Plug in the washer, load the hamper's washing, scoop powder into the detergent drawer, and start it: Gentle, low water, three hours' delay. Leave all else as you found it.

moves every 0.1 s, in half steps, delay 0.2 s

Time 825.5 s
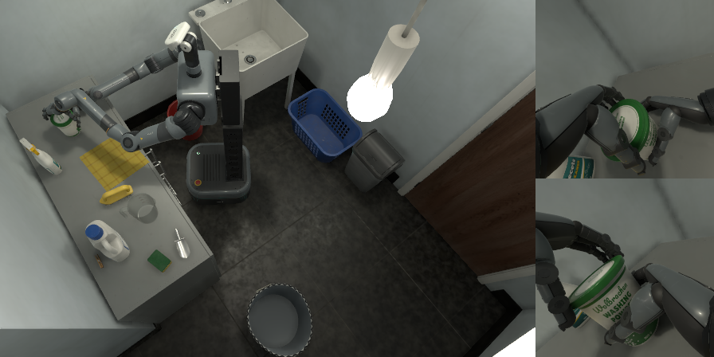C567 R263917498492526404400500508089t518494624i529602625m506596625r483594621e369890583 L263897499497600501598503479096t516513622i529391620m506387619r481386617e365873451

Rt501539502i499479504r499497500 Lt502476503i499518505m500510503r501506503
R502502499500500500500i499478504r499497500 Lt502476503i499519505
Ri499477504r499497500 Lt502474503i499519505
Rt500539502i499477504r499496501 Lt502472503i499519505
Ri499479504r499496501 L499504498
Ri499479504r499496501 L499498498t502470503i499521505m500510502
Rt499539502i500479504r499497500 L499494498t502469503i499521505r500506501
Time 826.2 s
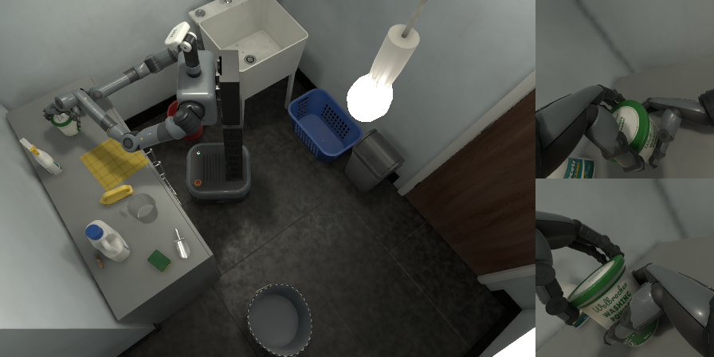C567 R263917498492526404400500508089t519493624i529602625m506596625r483594621e369890583 L263897499495600501598505479096t516510621i529392622m506389622r482394621e365873451

Rt499538502i499478504r499498500 L499490498
Ri499477504r499498500 L499486498
Ri500478504r499497500 L499482498
Rt498538502i500480504r499497500 L500480500
Rt501541501i498478504m500486499r500495500 L503482501
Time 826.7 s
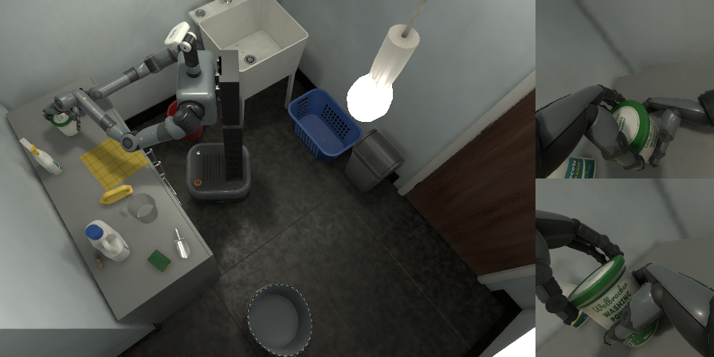C567 R262917498492526404400501508089t519493624i529602625m506596625r483594621e369890583 L263896499496600501598504479096t516510622i529391622m506388622r482395621e365872451

L501494502i499523505m500511501r500507502
hold
hold
hold
hold
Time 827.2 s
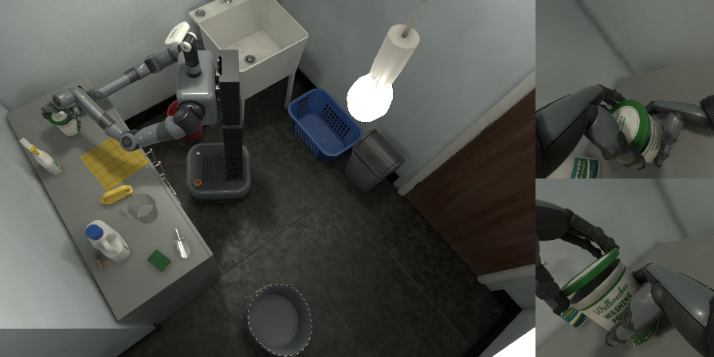C567 R263917498492526404400500508090t516493623i529603625m506596625r483594621e369890583 L263893499497600501598503479096t517509622i530390621m506387621r482394621e364871451

hold
hold
L500502500
hold
Lt500470501i499523505m500511501r501509502
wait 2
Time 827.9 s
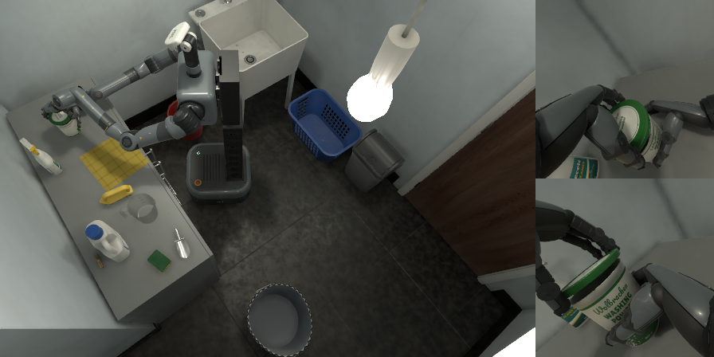C567 R263917498492526404400500508090t516493623i529603625m506596625r483594621e369890583 L263893499497600501598503479096t517509622i530390621m506387621r482394621e364871451

hold
hold
Lt499472502i499525506r501511503
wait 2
Li499524506m500511502r501510502
Lt499471502i499523506m500510502
Li499523506
Li499523506
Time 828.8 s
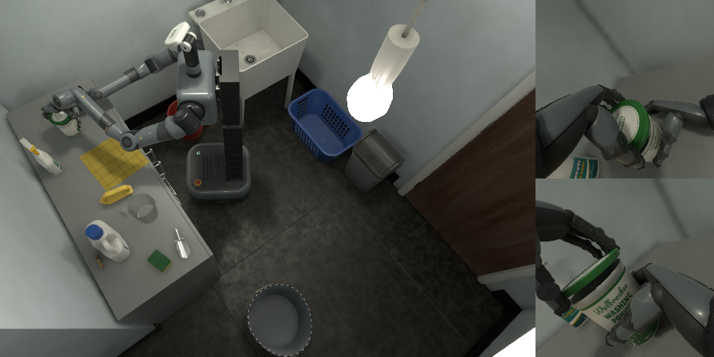C567 R263917498492526404400500508090t516493623i529603625m506596625r483594621e369890583 L263893499497600501598503479096t516509622i530390621m506387621r482394621e364871451

Li499523505
hold
hold
hold
hold
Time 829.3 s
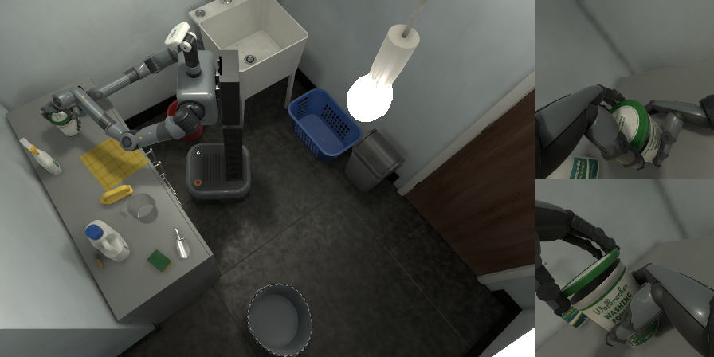C567 R263917498492526404400500508090t516493623i529603625m506596625r483594621e369890583 L263893499497600501598503479096t516509622i530390621m506387621r482394621e364871451

Li499523505r501511503
Li499523505m500509501
Li499523505
Li499522505
Li499522505
Li499522505
Li499523505
Li499522505
Li499522505
Li499522505
Li499522505r501512503
Li499522505
Li499522505
Li499522505m500508501
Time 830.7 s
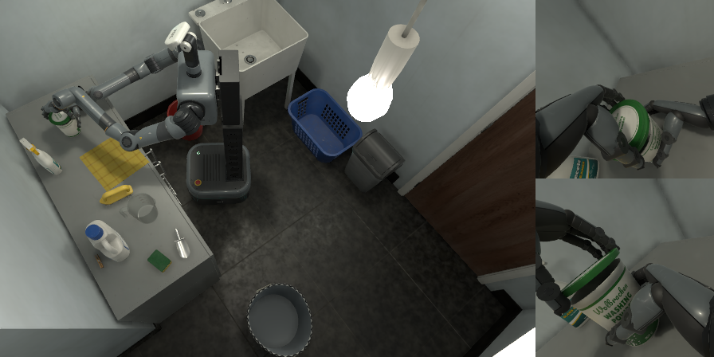C567 R263917498492526404400500508090t516493623i529603625m506596625r483594621e369890583 L263893499497600501598503479096t516509622i530390621m506387621r482394622e364871451

Li499522505
Li499522505
Li499522505
Li499522505
Li499522505
Li499522505r501513503
Li499522505
Li499522505
Li499522505
Li499522505
Li499522506
Li499522506
Li499522506
Li499523505
Li499523505
Li499522505
